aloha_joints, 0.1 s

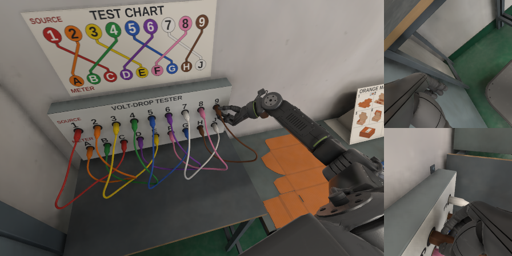R joints 16 55 -13 78 105 -55 120, 574 -380 1080, 73 68 5, -1 9 -100, 12, tips 9 28 103, 18 51 104, 2 54 106, -8 36 47, -19 36 42. L joints -52 5 0 115 0 -46 0, 124 222 793, -34 7 -94, -94 4 34, 81, tips 13 10 103, 18 -89 104, 3 -90 105, -11 -90 102, -24 -88 86. Torso joints 903. Base. Head -26 47. Camera 125 -38 1573, 61 -29 -73, -43 -90 0
[-0.907, 0.086, 0.000, 1.999, 0.005, -0.794, 0.006, 1.00, 0.013, 0.010, 0.103, 0.018, -0.089, 0.104, 0.003, -0.090, 0.105, -0.011, -0.090, 0.102, -0.024, -0.088, 0.086, 0.277, 0.962, -0.228, 1.360, 1.828, -0.969, 2.093, 0.14, 0.009, 0.028, 0.103, 0.018, 0.051, 0.104, 0.002, 0.054, 0.106, -0.008, 0.036, 0.047, -0.019, 0.036, 0.042, 0.903, 0.000, 0.000, 0.000, -0.449, 0.820]

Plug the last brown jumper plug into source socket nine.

[-0.908, 0.087, 0.000, 1.999, 0.007, -0.792, 0.006, 1.00, 0.013, 0.010, 0.103, 0.018, -0.089, 0.104, 0.003, -0.090, 0.105, -0.011, -0.090, 0.102, -0.024, -0.088, 0.086, 0.267, 0.966, -0.226, 1.372, 1.832, -0.969, 2.096, 0.14, 0.009, 0.027, 0.103, 0.018, 0.052, 0.104, 0.004, 0.054, 0.106, -0.008, 0.035, 0.048, -0.018, 0.036, 0.042, 0.903, 0.000, 0.000, 0.000, -0.448, 0.820]
